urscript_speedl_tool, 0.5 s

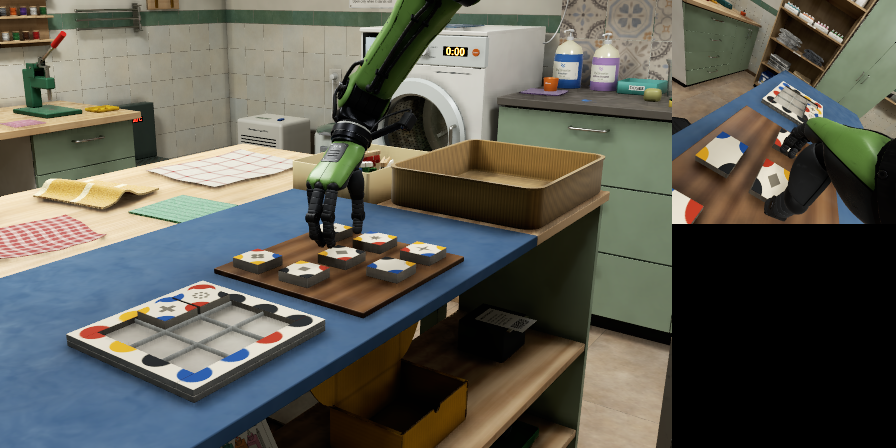R 9 353 1112, 7 100 -6, -59 -1 -81, 66, tips 15 6 124, 24 87 125, 7 88 125, -10 40 66. Base. Camera 411, 0 29 96, 100 0 0

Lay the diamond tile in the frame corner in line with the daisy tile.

speedl(in_tool([-0.002, -0.001, 0.024, 0.00, -0.09, 0.00]), a=5)
rq_move(78)
set_thumb([0.000, 0.000, 0.000])
set_index([0.000, 0.000, 0.000])
set_middle([0.000, 0.000, 0.000])
set_ring([0.000, 0.000, 0.000])
set_base([0.000, 0.000, 0.000])
